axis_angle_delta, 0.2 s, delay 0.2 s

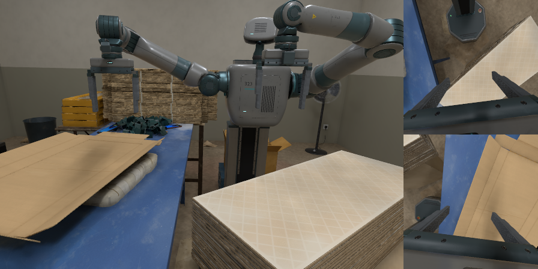R 464 -573 324, 1 0 -100, 2 -100 0, 128. L 521 -28 358, 0 1 -100, 1 100 1, 128. Camera 1285 -273 465, -96 0 -27, -1 100 2

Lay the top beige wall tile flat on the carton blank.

right position: 3.4 7.8 1.6; rotation: -0.22 -0.44 0.87 17.6
left position: -1.3 0.4 0.8; rotation: 0.73 -0.24 -0.65 9.6
